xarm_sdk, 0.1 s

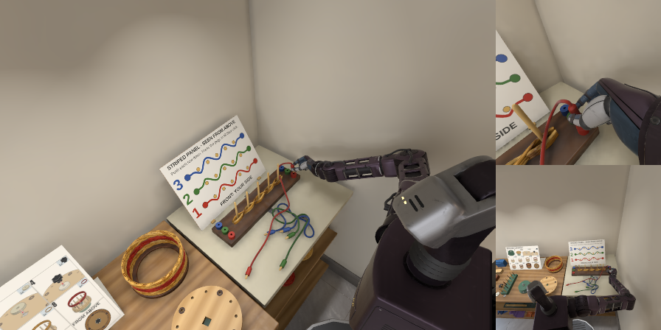R 496 -491 81, 77 26 -59, 34 -94 3, 4, tips 13 28 105, 13 52 105, 6 38 53, -9 36 48, -19 35 44. Base. Camera 155 301 908, 43 -59 -68, -84 -53 -8
arm.set_servo_cartesian([496.1, -490.6, 81.4, 176.8, -54.1, 22.8])
arm.set_gripper_position(43)
arm.move_thumb(12.8, 28.3, 104.6)
arm.move_index(12.9, 52.2, 105.3)
arm.move_middle(5.7, 37.8, 53.4)
arm.move_ring(-8.7, 35.8, 48.1)
arm.move_little(-18.5, 35.1, 43.6)
base.move(0.0, 0.0, 0.0)

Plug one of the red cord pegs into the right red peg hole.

arm.set_servo_cartesian([494.7, -490.1, 74.9, 176.8, -54.1, 22.8])
arm.set_gripper_position(0)
arm.move_thumb(13.0, 39.7, 100.7)
arm.move_index(15.1, 40.3, 101.3)
arm.move_middle(5.7, 37.8, 53.6)
arm.move_ring(-8.9, 36.0, 47.8)
arm.move_little(-17.9, 34.3, 43.3)
base.move(-0.1, 0.1, 0.0)
